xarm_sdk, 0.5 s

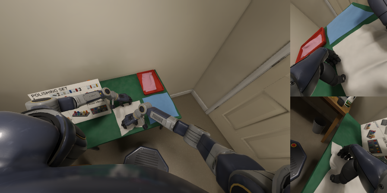R 302 169 15, -1 1 -100, -47 88 2, 66, tips 15 7 124, 21 88 125, 4 88 125, -13 88 121, -27 87 110. L 471 262 15, 1 -1 -100, -54 84 -1, 44, tips 15 -17 124, 21 -76 125, 4 -76 125, -12 -77 121, -28 -79 109. Base. Head 12 56. Camera 103 17 755, 55 12 -83, 21 -98 0
right.set_servo_cartesian([302.0, 168.8, 15.3, 179.0, -0.2, -152.2])
right.set_gripper_position(587)
right.move_thumb(14.8, 6.5, 124.1)
right.move_index(21.0, 87.7, 125.2)
right.move_middle(3.6, 87.9, 125.2)
right.move_ring(-13.0, 87.8, 121.4)
right.move_little(-26.9, 87.5, 109.7)
left.set_servo_cartesian([471.0, 262.0, 15.4, -179.2, -0.1, -147.1])
left.set_gripper_position(387)
left.move_thumb(15.2, -17.5, 123.9)
left.move_index(20.9, -76.2, 125.0)
left.move_middle(3.6, -76.1, 125.1)
left.move_ring(-12.5, -77.0, 121.5)
left.move_little(-27.8, -78.7, 109.1)
base.move(0.0, 0.0, 0.0)
head.move(12.0, 56.0)

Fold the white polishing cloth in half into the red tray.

right.set_servo_cartesian([299.7, 172.0, 13.7, 178.9, -0.3, -152.2])
right.set_gripper_position(732)
right.move_thumb(15.7, -6.1, 123.7)
right.move_index(21.0, 94.6, 125.3)
right.move_middle(3.6, 96.6, 125.1)
right.move_ring(-12.2, 95.1, 121.4)
right.move_little(-28.0, 95.8, 106.3)
left.set_servo_cartesian([471.1, 262.0, 15.3, -179.1, -0.1, -147.1])
left.set_gripper_position(385)
left.move_thumb(15.2, -17.4, 124.7)
left.move_middle(3.5, -76.3, 125.1)
left.move_ring(-12.4, -76.7, 121.4)
left.move_little(-27.7, -78.9, 109.1)
base.move(0.2, 0.0, 0.0)
